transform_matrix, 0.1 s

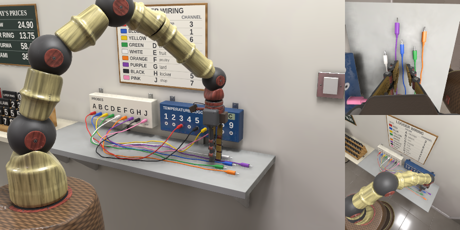R 536 -334 30, 0 0 -100, -100 -4 0, 22. Base. Camera -637 -837 549, 83 48 -28, 49 -87 -3
matrix: 0.043 -0.999 -0.001 0.536 -0.999 -0.043 -0.002 -0.334 0.002 0.001 -1.000 0.030; gripper: 0.022
base: 0.000 0.000 0.000

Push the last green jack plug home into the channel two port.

matrix: 0.043 -0.999 -0.002 0.524 -0.999 -0.043 -0.001 -0.341 0.001 0.002 -1.000 0.043
